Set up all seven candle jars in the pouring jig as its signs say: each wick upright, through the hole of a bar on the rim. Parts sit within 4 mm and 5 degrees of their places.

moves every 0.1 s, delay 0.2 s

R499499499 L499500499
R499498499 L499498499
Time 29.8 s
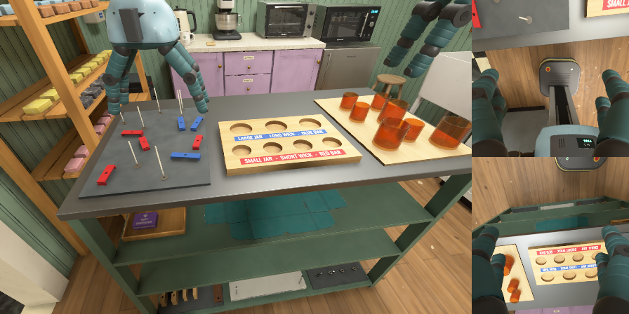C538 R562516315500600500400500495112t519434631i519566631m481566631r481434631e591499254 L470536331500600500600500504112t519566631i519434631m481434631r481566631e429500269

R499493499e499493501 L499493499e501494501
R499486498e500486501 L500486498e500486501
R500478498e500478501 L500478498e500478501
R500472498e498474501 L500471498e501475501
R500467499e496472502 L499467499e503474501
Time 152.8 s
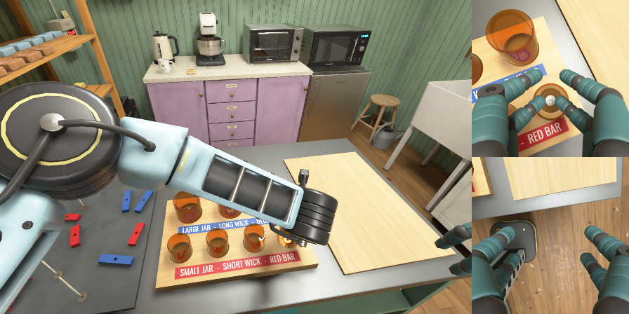C538 R592579291500598521600500500076t519454631i519546631m481546631r481453631e622547213 L534610332514580558597500476020t519519631i519482631m481485631r481515631e459530292

L495471500t500499500
L489460501t500499500i500501500
L475459503t500499500
L458467506i500501500e459477495
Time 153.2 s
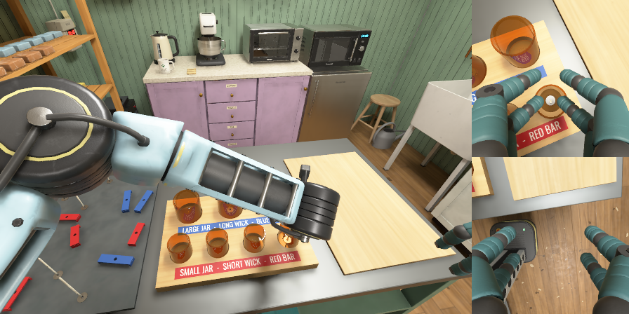C538 R592579291500598521600500500076t519454631i519546631m481546631r481453631e622547213 L533604332514580558597500476019t519518631i519482631m481484631r481516631e455526291

L444479509t500499500i500501500e449481494
L436490511500499500500e445487494
L434497512e444494493
L433502512e444498491
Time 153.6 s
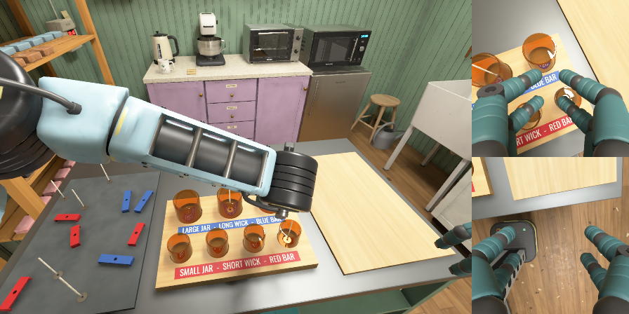C538 R592579291500598521600500500076t519454631i519546631m481546631r481453631e622547214 L519593335515580559597500476017t519517631i519483631m481484631r481517631e439519289

L433503511e444501488
L433504511e445503485
L433504511e446506481
L433504511e448509478
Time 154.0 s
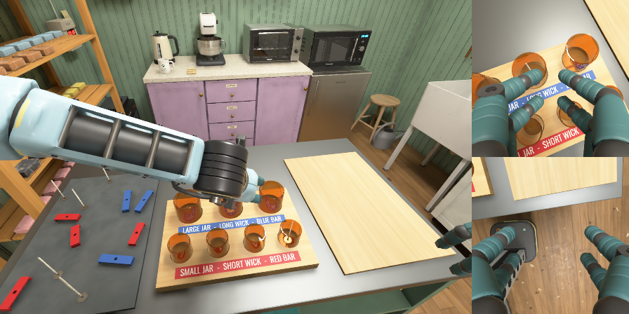C538 R592579291500598521600500500076t519454631i519546631m481546631r481453631e622547213 L497593339515580559597500476017t519516631i519484631m481484631r481517631e419519285

L434504511
L435503511e447524475
L435503511e447535474
L434503511e451537471
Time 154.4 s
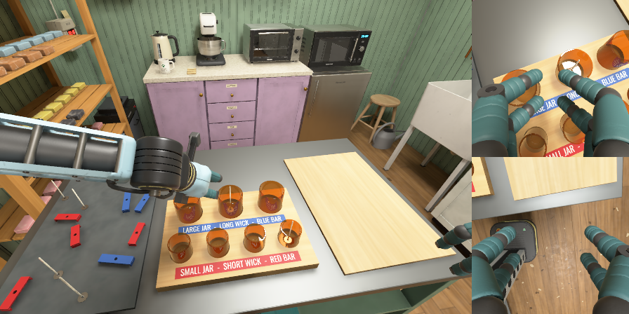C538 R592579291500598521600500500076t519454631i519546631m481546631r481453631e622547213 L474595343515580559597500476016t519516631i519484631m481484631r481517631e400524277

L433504511e457537469
L433504511500499500500e465530467
L434503511e472527468
L435503511e477527470
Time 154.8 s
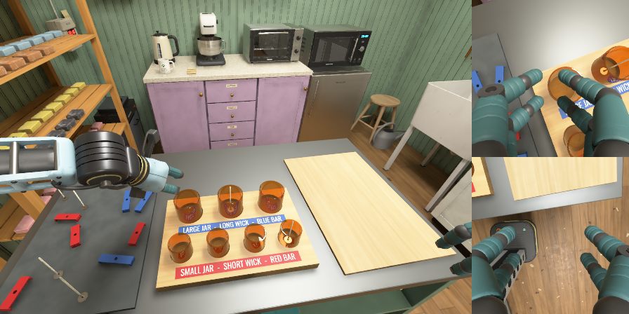C538 R592579291500598521600500500076t519454631i519546631m481546631r481453631e622547213 L451596347514580559597500477016t519516631i519484631m481484631r481517631e384536266

L435503512500499501500
L434504512
L434503511
L435503511
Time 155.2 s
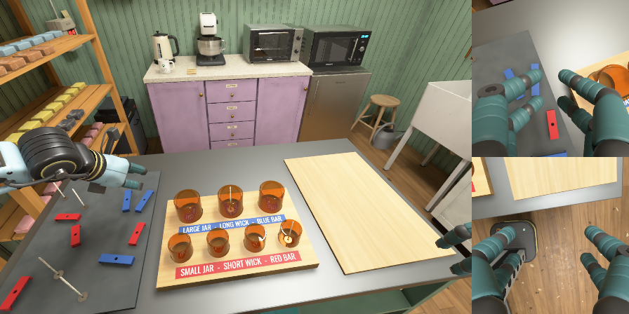C538 R592579291500598521600500500076t519454631i519546631m481546631r481453631e622547213 L428597352514580558597499477016t519516631i519484631m481484631r481517631e377545256

L435502511
L436503511
L439502510501499501500
L445502509
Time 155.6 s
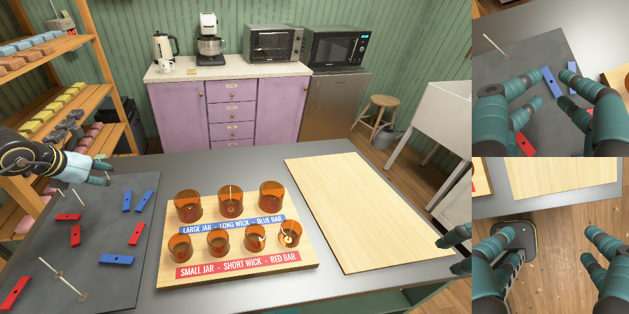C538 R592579291500598521600500500076t519454631i519546631m481546631r481453631e623547213 L406598356514580558597499477016t519516631i519484631m481484631r481517631e375549251

L455501508
L465501506500499500500
L477500504
L488500501
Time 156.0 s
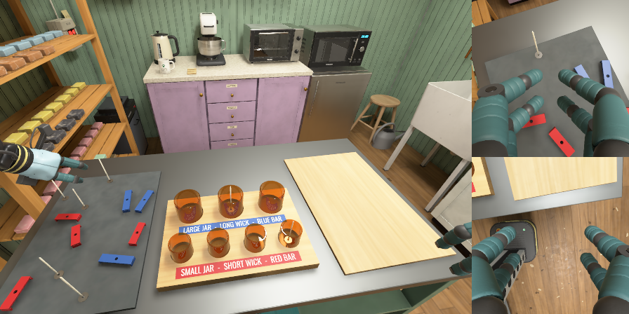C538 R592579291500598521600500500076t519454631i519546631m481546631r481453631e623547213 L387599359514580559598500478016t519516631i519484631m481484631r481517631e375550251

hold
hold
hold
hold
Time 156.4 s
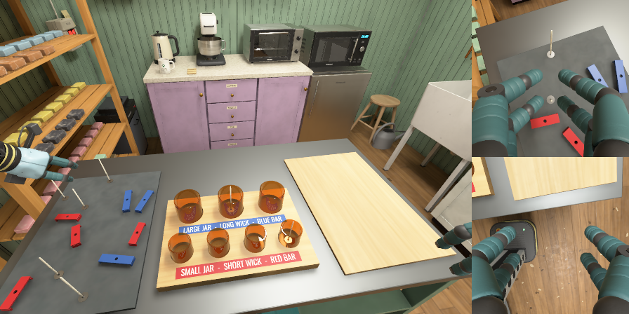C538 R592579291500598521600500500076t519454631i519546631m481546631r481453631e623547213 L382600360513580559598499479016t519516631i519484631m481484631r481517631e375550251

hold
hold
L502500499
hold
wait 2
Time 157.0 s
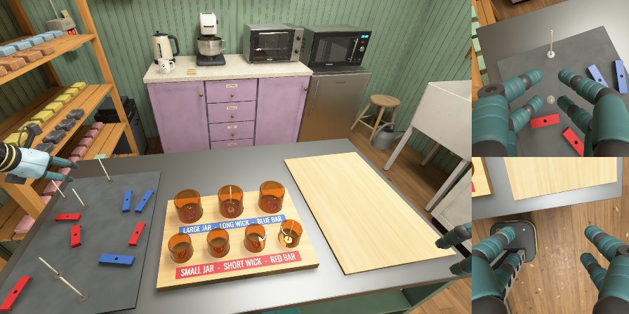C538 R592579291500598521600500500076t519454631i519546631m481546631r481453631e623547213 L383600360513580559598500479016t519516631i519484631m481484631r481517631e375550251

L500499499
hold
L500503499
L501511499e501498502
L502520499
L502525499
L501526498
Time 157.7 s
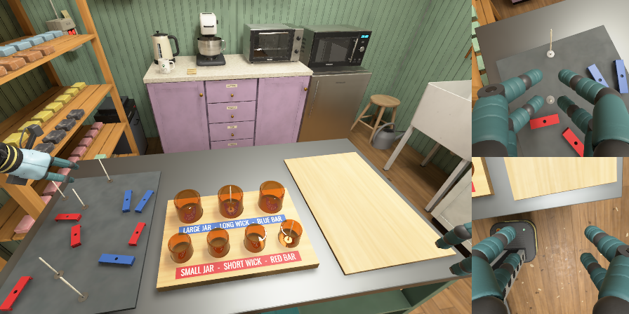C538 R592579291500598521600500500076t519454631i519546631m481546631r481453631e623547213 L383603360513580559598500479016t519516631i519484631m481484631r481517631e375550252

L500523498
L500516498
hold
hold
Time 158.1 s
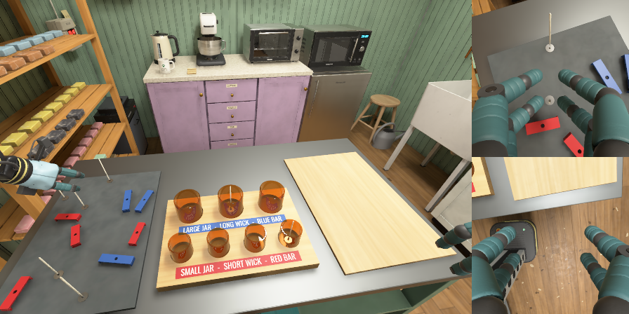C538 R592578291500598521600500500076t519454631i519546631m481546631r481453631e623547213 L383611360513580559598500479016t519516631i519484631m481484631r481517631e375551253

hold
hold
Lt500495500i500505500m500506500r500495500
hold
Lt500495500i500505500m500506500r500495500
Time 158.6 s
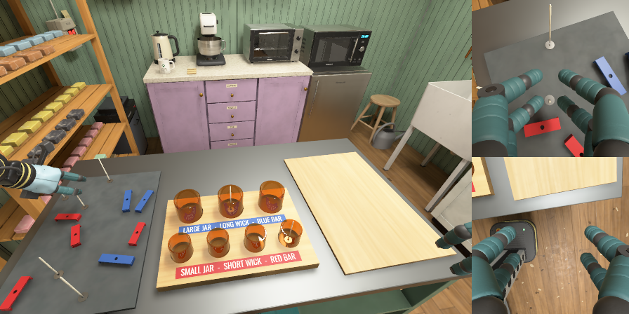C538 R592579291500598521600500500076t519454631i519546631m481546631r481453631e623547213 L383612360513580559598500479015t519515631i519484631m481485631r481516631e375552253

Lt500495500i500505500m500506500r500495500
Lt500495500i500505500m500506500r500495500
Lt500495500i500505500m500505500r500495500
Lt500496500i500505500m500501500r500499500
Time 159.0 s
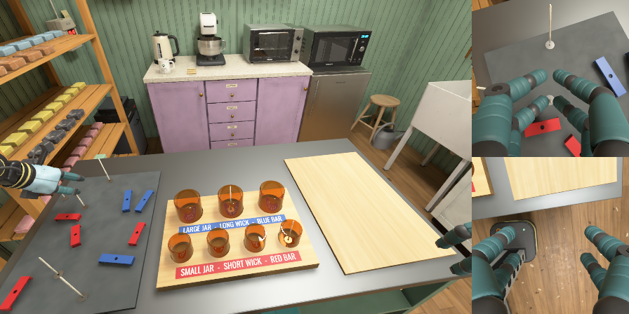C538 R592579291500598521600500500076t519454631i519546631m481546631r481453631e623547213 L383612360513580559598500479002t519509631i519491631m481492632r481510631e375552253

Lt500499499i500503498m500505497r500495498
Lt500496498i500508496m500510495r500491496
Lt500498498i500504497m500506497r500494497
hold
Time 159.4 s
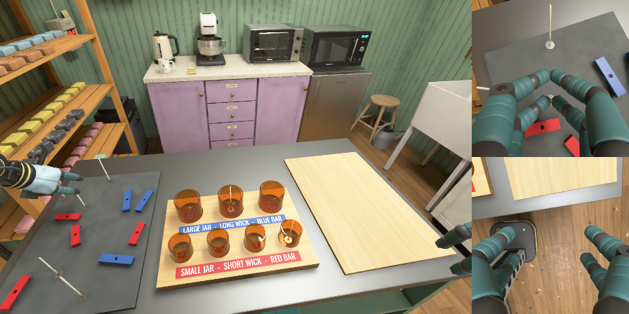C538 R592579291500598521600500500076t519454631i519546631m481546631r481453631e623547213 L383612360513580559598500479000t519506631i519493631m481494631r481509631e375552253

Li500503499r500495498
Li500503499
hold
L501494499
L503484499
L512472496
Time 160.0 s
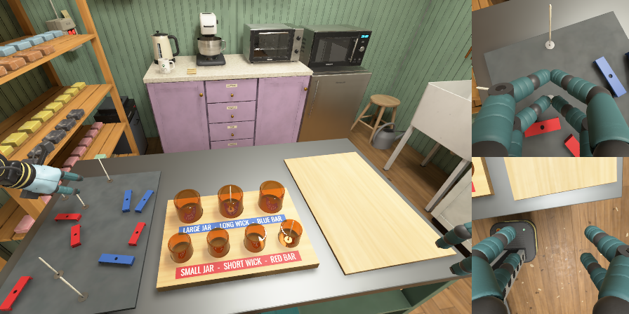C538 R592579291500598521600500500076t519454631i519546631m481546631r481453631e623547213 L383612360513580559598500479000t519506630i519493630m481493631r481509631e375552253

L526465492
L542465488
L555470486
L563477484500501500500
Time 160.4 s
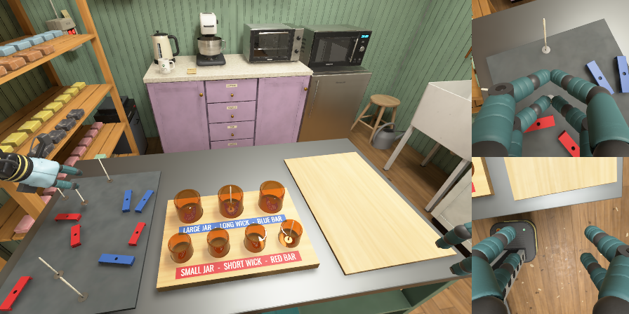C538 R592578291500598521600500500076t519454631i519546631m481546631r481453631e623547213 L389603358513580559598500479000t519506630i519493630m481493631r481509631e375550250

L567482483e502489503
L568486483
L568487482
L568488482
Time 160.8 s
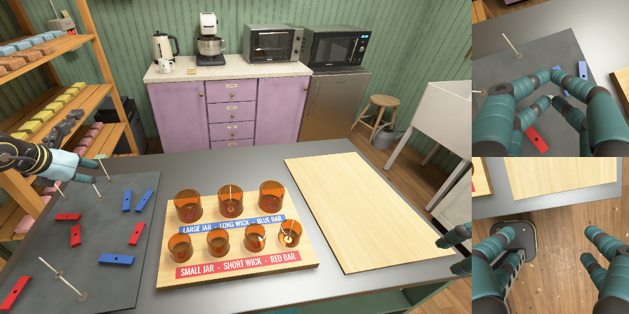C538 R592579291500598521600500500076t519454631i519546631m481546631r481453631e623547214 L410595353513580559598500478000t519506630i519493630m481493631r481509631e375547250

L568487482
L568488482
L568487482e520476530
L567487482500501500500e525473532
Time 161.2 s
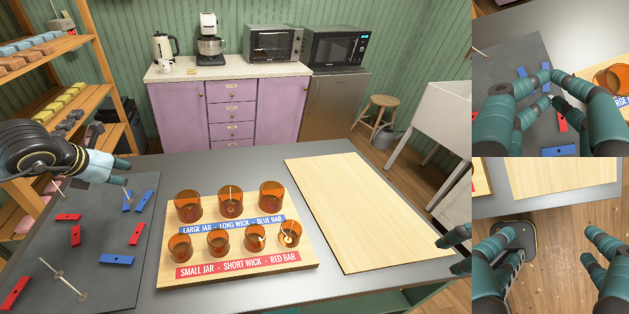C538 R592579291500598521600500500076t519454631i519546631m481546631r481453631e622547214 L434591348513580559598500478000t519506630i519493630m481493631r481509631e379542258

L567487482e529472533
L567487482e534474534
L567488482500501499500e540474534
L567488483
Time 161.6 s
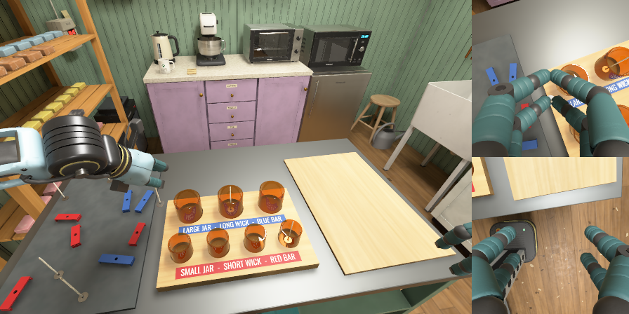C538 R592579291500598521600500500076t519454631i519546631m481546631r481453631e622547213 L457587342513580559598501478000t519506630i519493630m481493631r481509631e388532269

L567488483
L567488482500501499500
L567488482e555481524
L567493481500502499500e558484521
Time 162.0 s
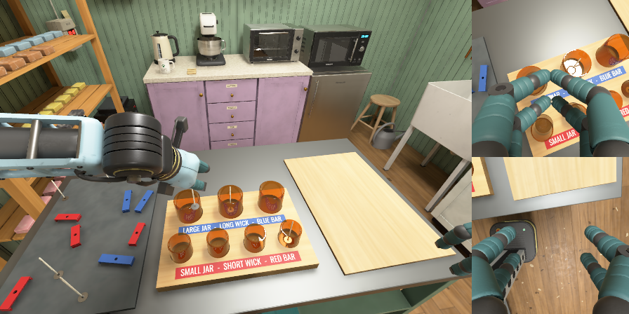C538 R592579291500598521600500500076t519454631i519546631m481546631r481453631e622547213 L481582336513580559597501477000t519506630i519493630m481493631r481509631e405524281

L566501482e561489518
L555519484
L538539489
L520553494
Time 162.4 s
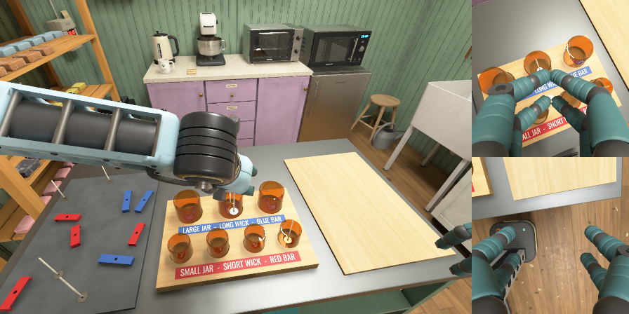C538 R592579291500598521600500500076t519454631i519546631m481546631r481453631e622547213 L504581330514580558597501476000t519506630i519493630m481493631r481509631e425520288

L507557498
L500550499
L498540499
L498526498
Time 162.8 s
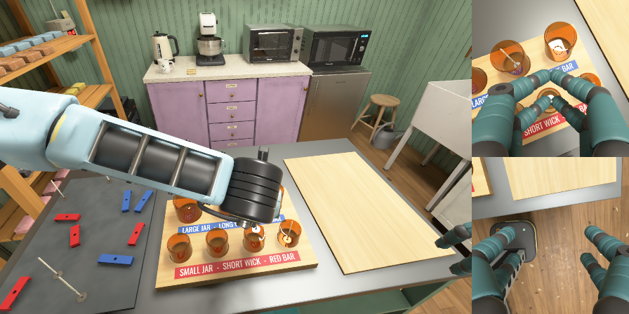C538 R592579291500598521600500500076t519454631i519546631m481546631r481453631e622547213 L512598329514580558597500476000t519506630i519493630m481493631r481509631e433527293

L498514498
hold
hold
hold
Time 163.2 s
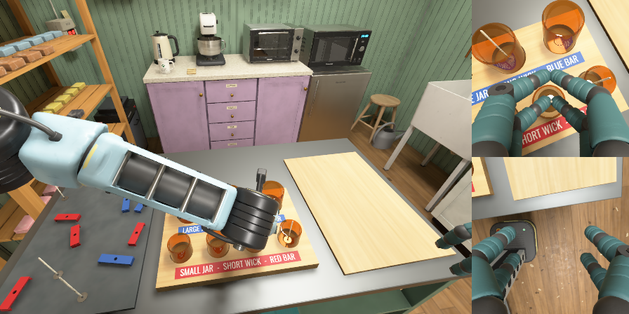C538 R592579291500598521600500500076t519454631i519546631m481546631r481453631e622547213 L512607328515580559597500476000t519506630i519493630m481493631r481509631e435530295

hold
hold
hold
L498499499
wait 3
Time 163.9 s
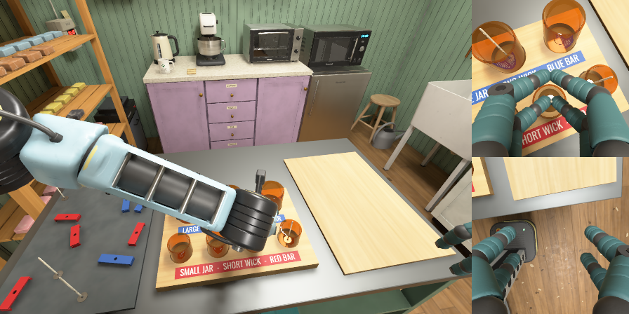C538 R592579291500598521600500500076t519454631i519546631m481546631r481453631e622547213 L512607329515580558597500476000t519506630i519493630m481493631r481509631e434530295

L498502499
L498505499
L498507499
L498507499
hold
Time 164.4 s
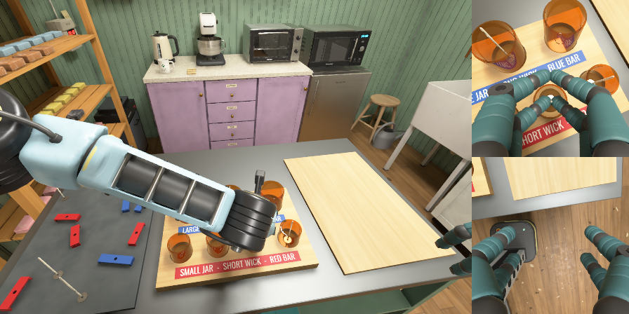C538 R592579291500598521600500500076t519454631i519546631m481546631r481453631e622547213 L511608329515580559597500476000t519506630i519493630m481493631r481509631e434531295

hold
hold
hold
hold
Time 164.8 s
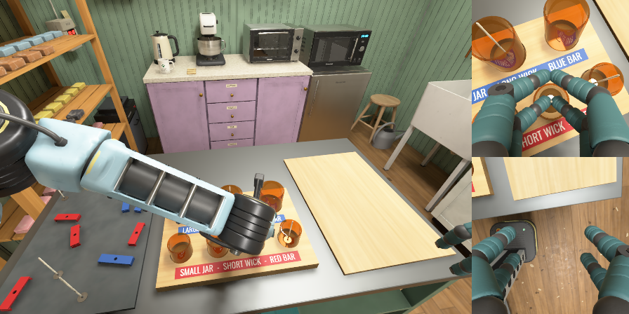C538 R592579291500598521600500500076t519454631i519546631m481546631r481453631e622547213 L511610329515580559597500476000t519506630i519493630m481494631r481509631e435532295

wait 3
Lt500499500i500502499m500504498r500496498
Lt500504501i500498500m500499499r500500499
Lt500508501i500493501m500493500r500505500
Lt500509501i500491501m500491500r500507500
Lt500506500m500492500
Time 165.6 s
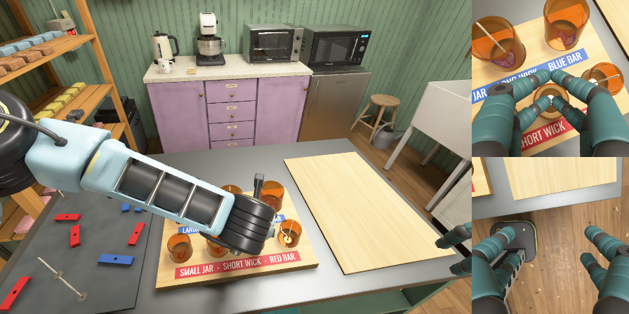C538 R592579291500598521600500500076t519454631i519546631m481546631r481453631e622547213 L511610329515580559597500476003t519510631i519491631m481491631r481510631e435532295

Li500496500
Lm500498500
hold
L499494499
L499484499
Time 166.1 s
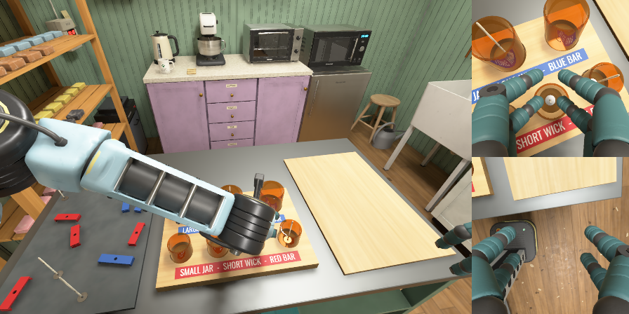C538 R592579291500598521600500500076t519454631i519546631m481546631r481453631e622547213 L511610329515580559597500476015t519516631i519484631m481484631r481516631e435532295

L495470501e492483492
L488459504500499500500
L474459511500498500500
L459468518500497500500
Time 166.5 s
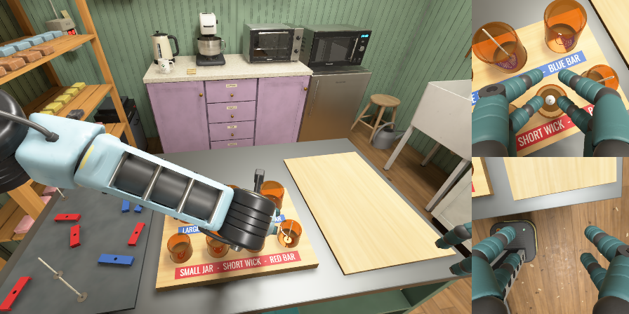C538 R592579291500598521600500500076t519454631i519546631m481546631r481453631e622547213 L510604329515580559597500476016t519516631i519484631m481484631r481516631e432527293

L446481525500496500500
L439492529500495500500
L437499529500495501500e455506483
L438502529500495501500e459507482
